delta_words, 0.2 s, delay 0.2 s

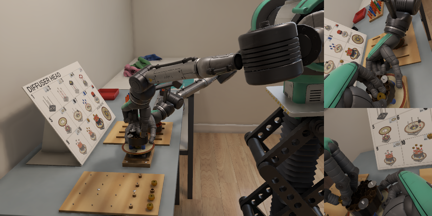R -86 418 843, -8 51 -86, -100 -1 9, 44, tips 19 7 125, 16 88 126, 6 44 72, -10 41 64, -21 39 58. L -71 366 799, 1 100 -1, 35 -1 -93, 7, tips 15 -35 124, 24 -58 125, 6 -58 124, -10 -41 57, -21 -40 52. Base. Camera 1296, -1 34 94, 100 2 0

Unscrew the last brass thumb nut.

R down 3 tipaway 0 open 1t496500500i499499500m500500500r500500499l500500500 L left 2 ccw 31 close 7t502488496i498507498m500504499r499499499l500500499 B500500500
